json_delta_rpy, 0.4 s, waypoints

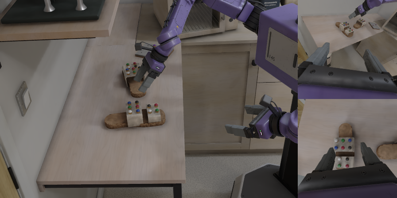R 647 -213 162, 59 -11 -80, -19 -98 0, 70. L 517 248 255, 29 -88 -38, -93 -35 9, 94. Camera 1109 972 1024, -31 -74 -59, -90 43 -7

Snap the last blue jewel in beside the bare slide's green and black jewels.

{"right": {"position": {"x": -5.7, "y": 2.2, "z": -0.3}, "rotation": {"roll": -0.1, "pitch": 0.3, "yaw": 0.0}}, "left": {"position": {"x": 0.4, "y": 0.0, "z": -0.3}, "rotation": {"roll": 0.0, "pitch": 0.0, "yaw": 0.1}}}
